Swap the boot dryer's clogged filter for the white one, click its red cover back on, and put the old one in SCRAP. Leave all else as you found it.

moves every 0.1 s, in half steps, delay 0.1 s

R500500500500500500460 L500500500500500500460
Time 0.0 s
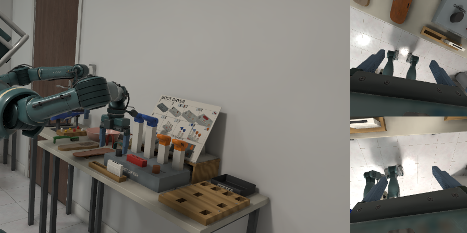C509 R449584549500600500583500445110e446522475 L391569627501600500583499444110e318530637

R500500500500500500460 L499504497500494500460
R500500500500500500460 L497510494500484500460
R500500500500500500460 L491520488500466500460
R500500500500500500460 L486532483500446500461
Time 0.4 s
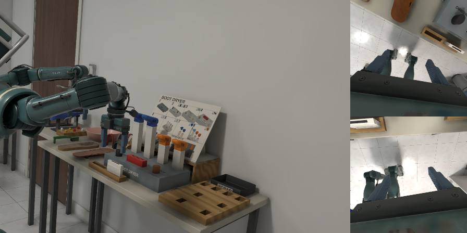C509 R449584549500600500583500445088e446522475 L391570626501600500588499452085e318530638

R500500500500500500460 L483540477500434500500
R500500500500500500460 L482542474500432500500
L482542474500428500500
L481542476499428502500
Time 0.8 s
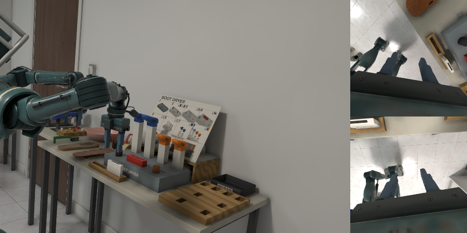C509 R449584549500600500583500445052e446522475 L387579621501600501600499498051e315532639

L482542474499428502500
L482542474500428500500
L482542474500430500500e491502504
L483542477500432500500
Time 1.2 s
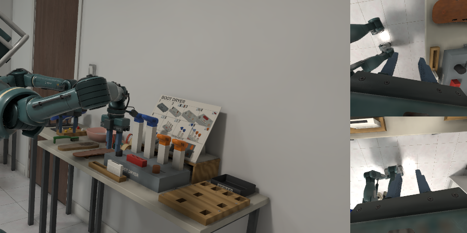C509 R449584549500600500583500445034e446522475 L383590614500600500583500556051e313534641

L487532482500444500500
L492522486500460500500
L495512493500478500500
L497504496
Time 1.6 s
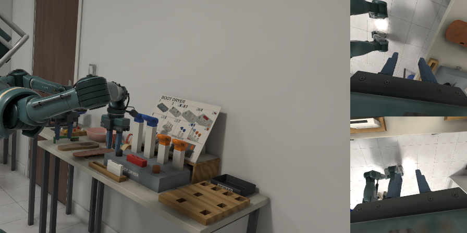C509 R449584549500600500583500445034e446522475 L381595611500600500562500578051e312535641

hold
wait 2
R502500501
R504500505504500497500
R508500511507500495500
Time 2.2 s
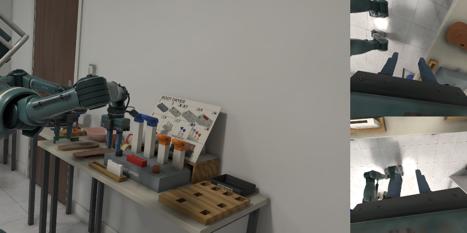C509 R449584549500600500583500445034e446522475 L381595611500600500561500579051e312535641

R514500517511500492500e497498494
R518500521515500490500e494494494
R522498526518498487500e494496494
R526496531521498487500e495498493
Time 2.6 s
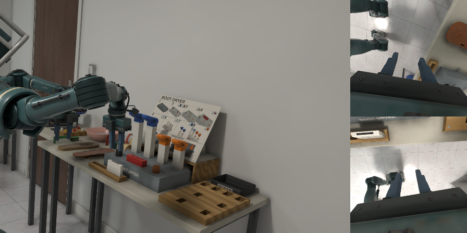C509 R453584554508599512584500445034e445522473 L381595611500600500561500579051e312535641

R531492535525496484500e494500490
R532486541529496482500e493500487
R531482543531494481500e492500486
R532476545533492477500e492500486
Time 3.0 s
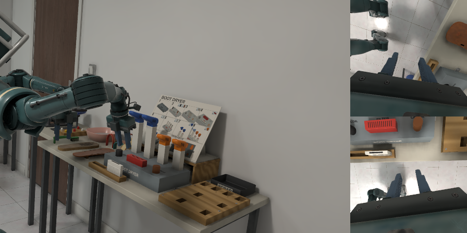C509 R459582562518594529585500447034e444521472 L381595611500600500561500579051e312535641

R531468547536490477500e491502483
R527460550539486476500e489502482
R523452549540482474500e490504481
R514444549541480472500e490504481
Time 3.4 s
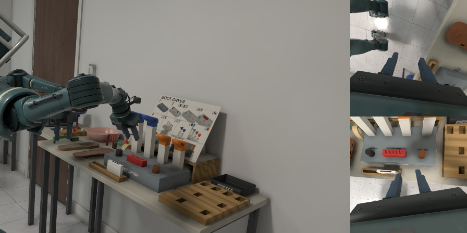C509 R465574572529578555589498455034e442521468 L381595611500600500561500579051e312535641

R503438548543476472500e488504480
R494434543543472469500e488508477
R483426539543466464500e490514476
R470420534544460458500e494524478
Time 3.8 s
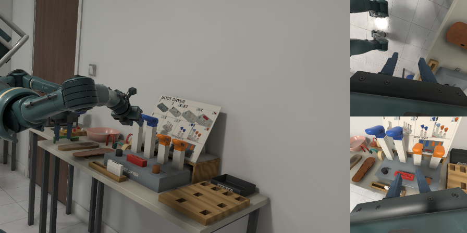C509 R465558583529544585596487475034e439523463 L381595611500600500561500579051e312535641

R458420529543454451500
R447426525542450441500
R439436519539450435500
R429450513535452430500e517552503
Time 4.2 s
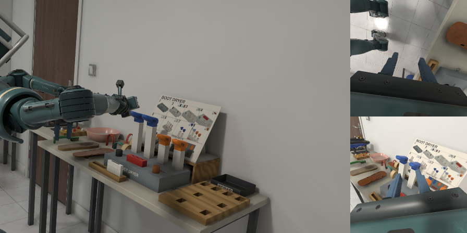C509 R455543588509511599590456497034e439530460 L381595611500600500561500579051e312535641

R417464509534452427500e521558507
R407482503531452428500e523560515
R402498495530452425500e522550522
R396516490529450424500e523542524
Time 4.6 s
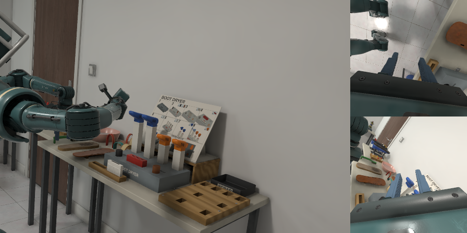C509 R437537589472491596552415507034e444541461 L381595611500600500561500579051e312535641

R397534484526448425500e524540532
R402550479524446424500e523538536
R412566476521446425500e525534541
R425578474520448427500e522526542 Le501498498
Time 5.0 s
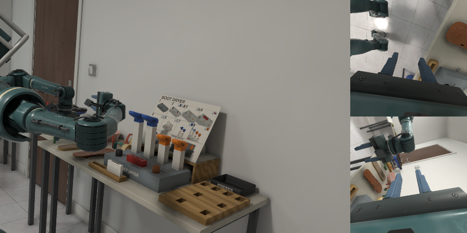C509 R415545586435501576495400497034e448550468 L381595611500600500561500579051e312535641

R439586470518448427500e519522543
R455592470514448425500e520514546
R474596472511450428500e518508549
R493592476509450431500e518506546
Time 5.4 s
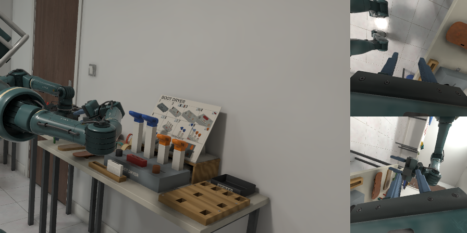C509 R403564579420534548449418473034e453555477 L381595611500600500561500579051e312535641

R508588477505454434500e515500547
R523580479502458435500e512496544
R537570484500460438500e512496541
R545558489498464442500e510492540
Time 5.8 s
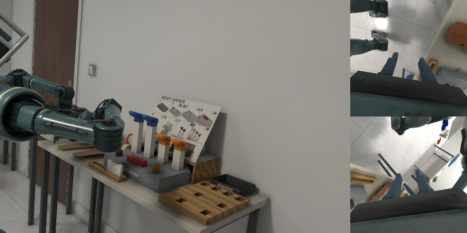C509 R406583575434571524429451449034e456555487 L381595611500600500561500579051e312535641

R551548492496466445500e509486537
R551536494496470450500e506486538
R553526495496474454500e504486534
R554518498494478458500e505484528
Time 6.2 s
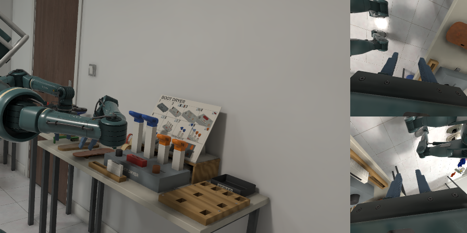C509 R417592573463592509430479432034e458553495 L381595611500600500561500579051e312535641

R548510500494482462500
R543504501495486468500
R538502501497488473500
R531500501497490477500
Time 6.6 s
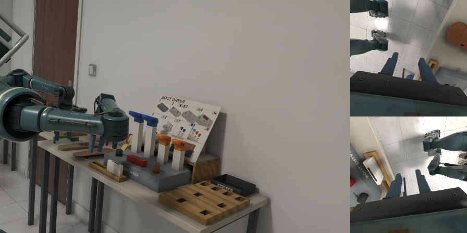C509 R427594573488599503435494424034e459550501 L381595611500600500561500579051e312535641

R522498501496494482500
R515498502497496489500
R509498500498498495500
hold
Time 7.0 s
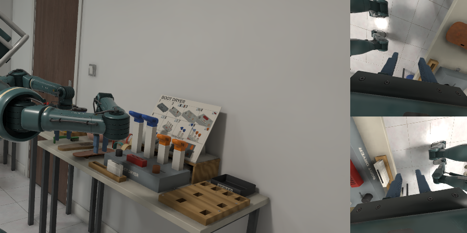C509 R432594573500600500439500421034e459549504 L381595611500600500561500579051e312535641

hold
hold
B501498500
B503495499
B506490497
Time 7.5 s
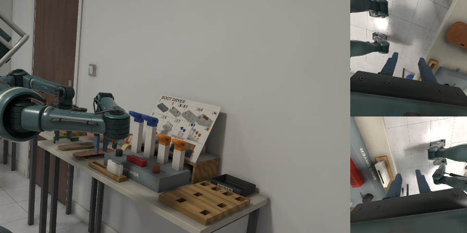C509 R433594573500600500439500421034e459549504 L381595611500600500561500579051e312535641

R500502500 B510485496
B513480495
B515475494
B517472494
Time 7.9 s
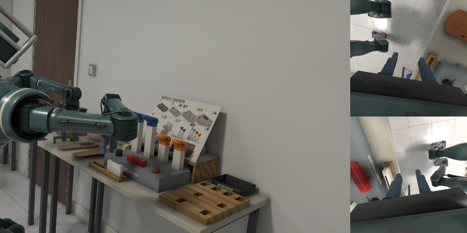C509 R442594572500600500438500422034e466549502 L391595610500600500562500578051e321535641

B518469493
B520467492
B521465491
B522463491
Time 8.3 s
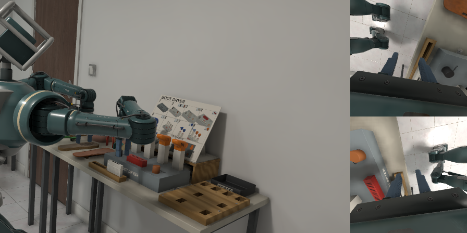C509 R459594568500600500436500423034e481549498 L409595608500600500564500577051e339535641

B522463491
B523463492
B522464492
B521466492
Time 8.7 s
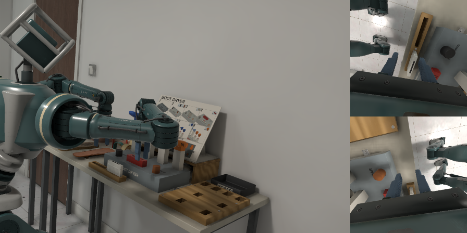C509 R479594564500600500434500425034e499549493 L430595605500600500566500575051e361535639

B519468492
B518470493
B516473494
B514477494
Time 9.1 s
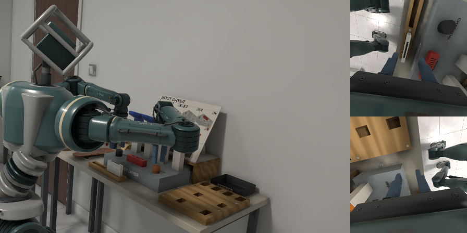C509 R497594559500600500432500427034e518549487 L450595601500600500568500573051e384535637

B511482495
B508487497
B505491498
B503496499
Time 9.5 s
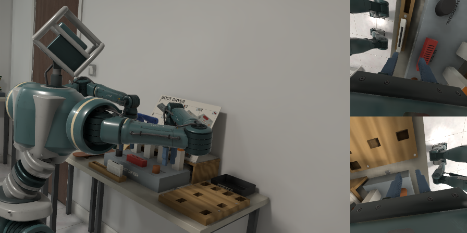C509 R505594557500600500431500427034e524549485 L457595600500600500569500573051e391535636

hold
hold
hold
hold
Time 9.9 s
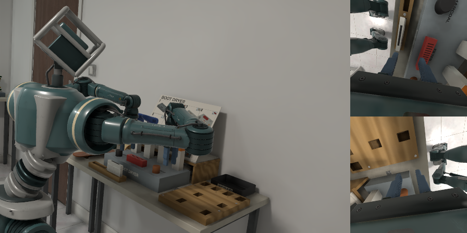C509 R505594557500600500431500427034e525549485 L458595600500600500569500573051e393535636

hold
hold
L511508509
L524518521
L538532534
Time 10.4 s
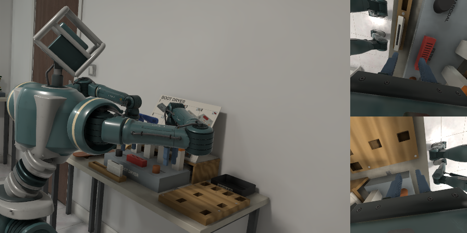C509 R505594557500600500431500427034e525549485 L460596601500600500569500572051e393535636

L547542542500500500492
L539550535
L522552519
L509546508
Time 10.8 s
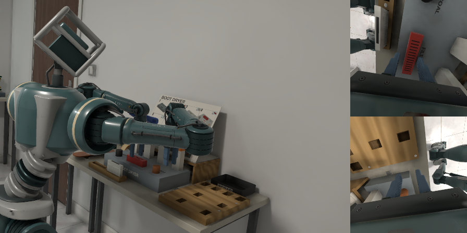C509 R505594557500600500431500427034e525549485 L468606609500600500569500573043e398541635

L502536501
L500520500
hold
hold
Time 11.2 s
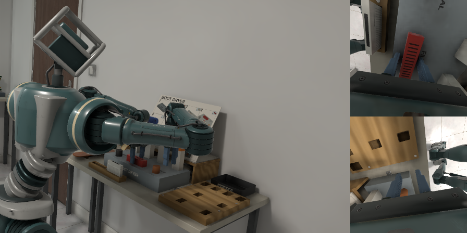C509 R505594557500600500431500427034e525549485 L469612609500600500569500573043e399545635

L500500500500500500460
L500500500500500500460
L500500500500500500460
L500500500500500500467
hold
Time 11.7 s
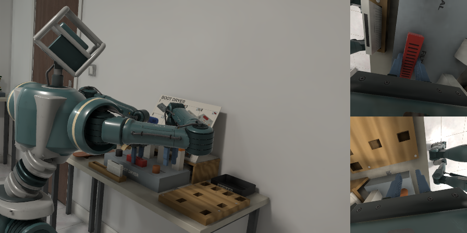C509 R505594557500600500431500427034e525549485 L469612609500600500569500573028e399545635

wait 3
L500492500
L500482500
L500468500
L498464499
L500468500
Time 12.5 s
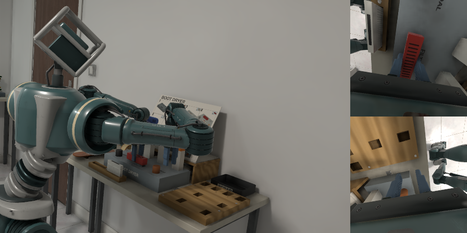C509 R505594557500600500431500427034e525549485 L469608609500600500569500573028e399543635

L500472500
L500484500
hold
hold
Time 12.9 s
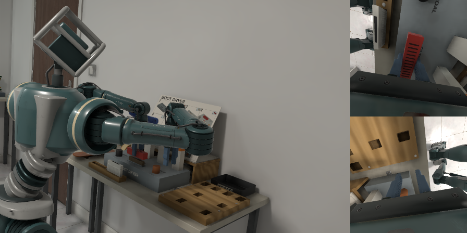C509 R505594557500600500431500427034e525549485 L469603609500600500569500573028e399541635

hold
L488496502
R499500502 L472490503
R492500509 L449480506
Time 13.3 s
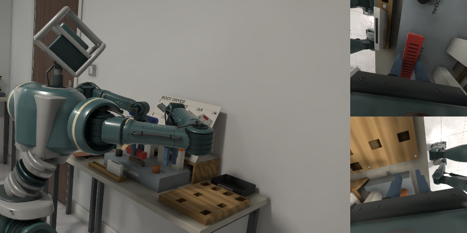C509 R505594557500600500431500427034e525549485 L466602609500600500569500572028e396540636

R482500521 L429472513
R465500539 L417472525
R451502557 L412478536e410484526
R443502571 L414486548e408490521
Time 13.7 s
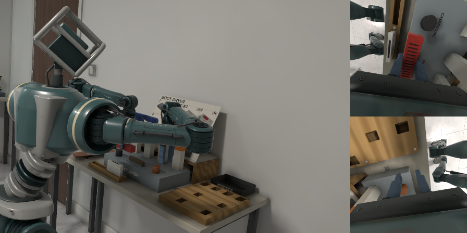C509 R500594563500600500431500427034e526549491 L452597613501600500569499573028e384538641

R439502574 L420492554e406496516
R437502575 L423494560
R439502574 L425496563
R439504574 L424496565
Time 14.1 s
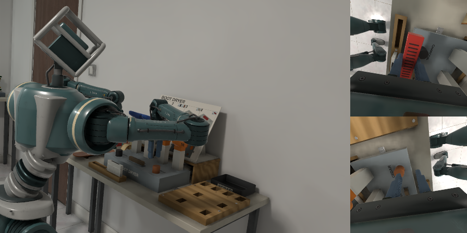C509 R487595579500600499431499427034e524549512 L434595626501600500569499573028e364537644

R439508574 L424496565
R445514572 L425496563
R452520571 L426496564
R460528568 L430496561
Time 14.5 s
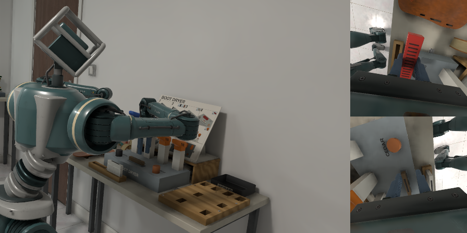C509 R474597595500600499431499427034e517549531 L417594640500600500569500572028e344540643

R467532560 L435496554
R479526543 L455498539
R487518529 L472498525
R494510513 L486498511
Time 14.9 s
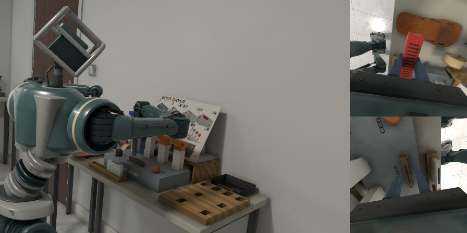C509 R468603607500600499431499428034e510552543 L405594650500600500569500572028e331542640

hold
hold
hold
R499508502
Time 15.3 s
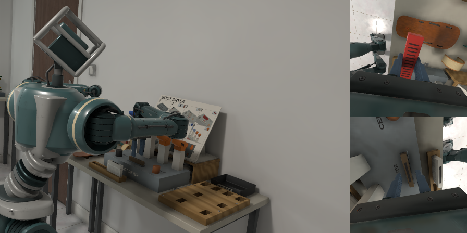C509 R468603608500600500431500428034e508553545 L404593651500600501569500573028e330543639

R498516504500500500494
R500528504
R501536503
R499532502
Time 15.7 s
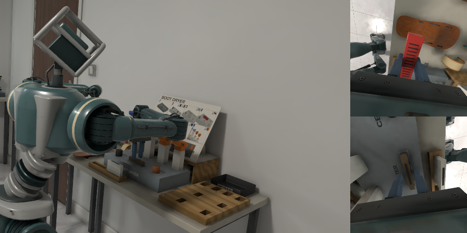C509 R468608608499600500431499427028e508554545 L404594651500600501569500573028e330542639

R500522500
R500510500
R500504500
hold
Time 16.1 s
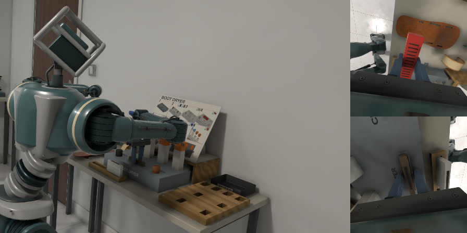C509 R468612609499600500431499428028e508557545 L404593651500600501569500573028e330542639

R500500500500500500472
hold
hold
hold
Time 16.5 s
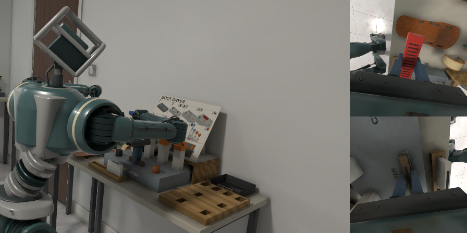C509 R468612609499600500431499427013e508557545 L404594651500600501569500573028e330542639

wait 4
R500488500
R500474500
R500454500
R500438500
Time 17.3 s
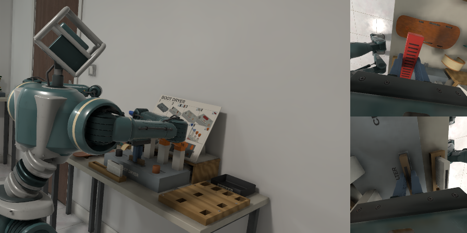C509 R468610609499600499431499428013e508556545 L404594651500600500569500573028e330543639

R499418497
R501412487
R511424455e526462465
R525452423e541472441
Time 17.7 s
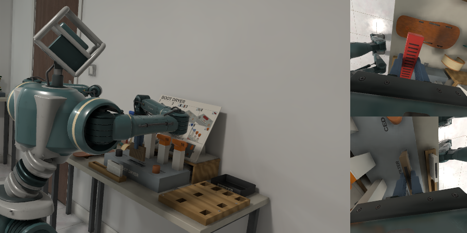C509 R468593606500600500431500427013e509549545 L404593651500600500569500573028e330542639

R545470413501500498500 Le498496499
R559482414502500496500
R570492419502500496500
R577500422502500496500
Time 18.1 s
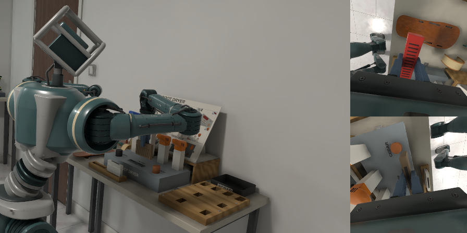C509 R478587588502600502431503427013e518544528 L404593651500600501569499573028e330542639

R581500424503500497500
R580500426504500495500
R581500429504500495500
R584500432505500493500
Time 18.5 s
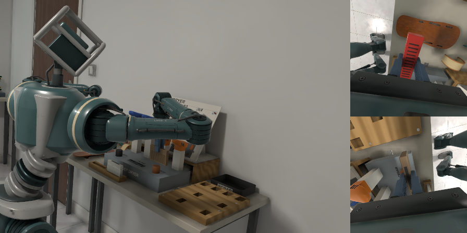C509 R496586572505600506431507428013e525546505 L404594651500600500569500573028e330542639

R589504441506500492500
R597508453509500489500
R603514475513500486500
R606520496516500483500
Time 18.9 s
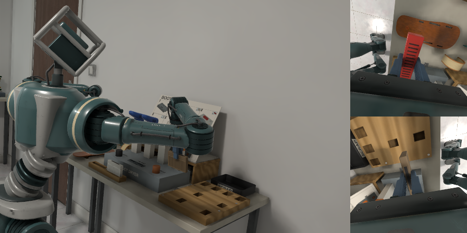C509 R516588560511599512432517428013e525548483 L404594651500600500569500573028e330542639

R604526521520500480500
R601530539522500479500
R594530554523500477500
R589532565523500477500e506510522
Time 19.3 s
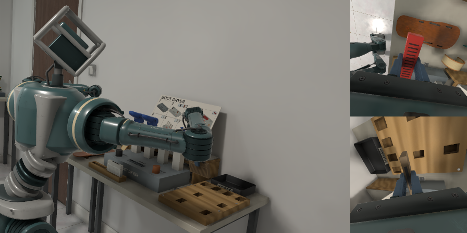C509 R538593566525593526436536432013e524551476 L404594651500600501569500573028e330542639

R584532572523500477500
R584528572525500478500
R583530571525500478500
R583530571523500477500
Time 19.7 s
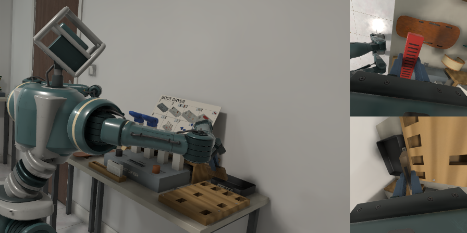C509 R557600580539582541444557440013e525555482 L404593651500600501569500573028e330542639

R579530569522500479500
R572526564521500481500
R554520547518500484500
R532512531511500490500
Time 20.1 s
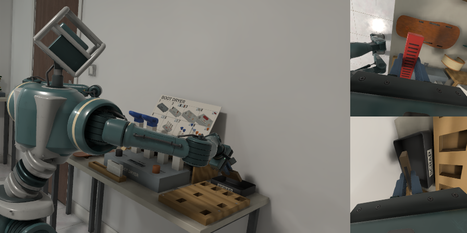C509 R574606594550568553453573450013e525560492 L404593651500600501569500573028e330542639

R514504519506500496500
hold
hold
hold
R504514506
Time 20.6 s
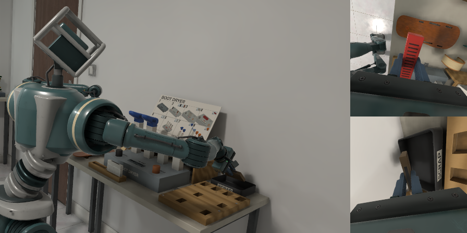C509 R577607597553565555455576453013e525563495 L404594651500600501569500573028e330542639

R509530510
R513548516
R514552517
R510544513
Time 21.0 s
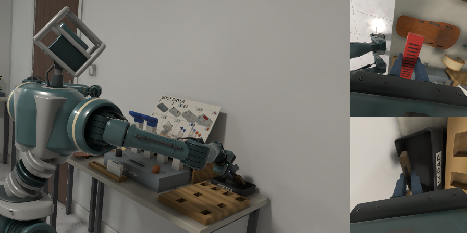C509 R579613599552565555455576453013e525565499 L404594651500600501569500573028e330542639

R506528507
R502514501
R501510503500500500521
R502508501
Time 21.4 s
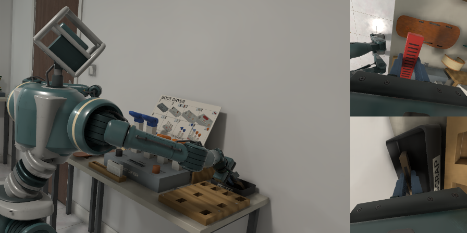C509 R581619601552564556455577454014e524569502 L404593651500600501569500573028e330542639

hold
hold
hold
hold
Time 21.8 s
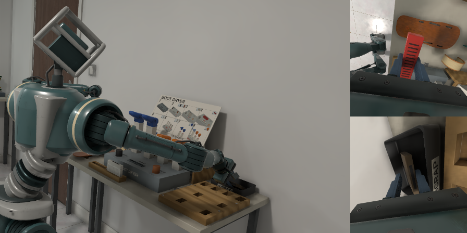C509 R581620601552565555455576453034e524569503 L404593651500600501569500573028e330542639

R494488493
R485474485
R476458474e507474459 L500500500
R467450466497500501500
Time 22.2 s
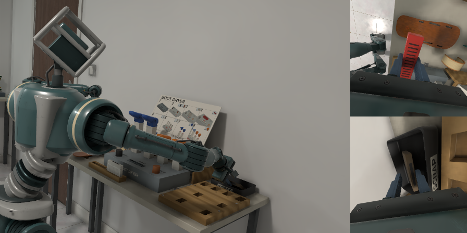C509 R578617599552565555455576453034e524567500 L404593651500600500569500573028e330542639

R451454452492500508500
R434460441485500515500
R424464434480500520500
R418466432480500522500
